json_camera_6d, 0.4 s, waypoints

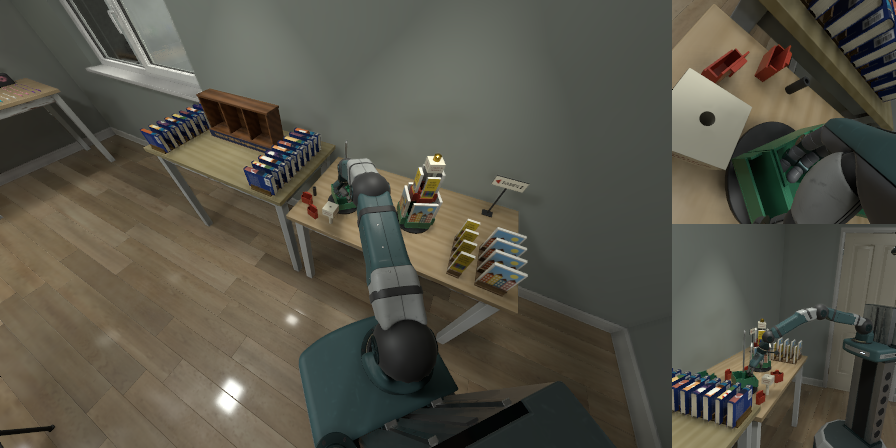R 44 -126 1102, 36 65 67, -57 -42 71, 48, tips 15 15 124, 21 78 126, 4 78 125. Base. Head -19 50. Camera 873, 0 -64 -77
{"arm": {"position": [0.044, -0.126, 1.102], "rotation": [-0.741, 0.636, -0.217, -0.566, -0.415, 0.712], "gripper": 0.048, "thumb": [0.015, 0.015, 0.124], "index": [0.021, 0.078, 0.126], "middle": [0.004, 0.078, 0.125]}, "base": [0.000, 0.000, 0.000], "head": [-0.327, 0.878]}

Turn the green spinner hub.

{"arm": {"position": [0.058, -0.126, 1.101], "rotation": [-0.639, 0.733, -0.233, -0.641, -0.339, 0.689], "gripper": 0.048, "thumb": [0.015, 0.015, 0.124], "index": [0.021, 0.078, 0.126], "middle": [0.004, 0.078, 0.125]}, "base": [0.000, 0.000, 0.000], "head": [-0.328, 0.878]}
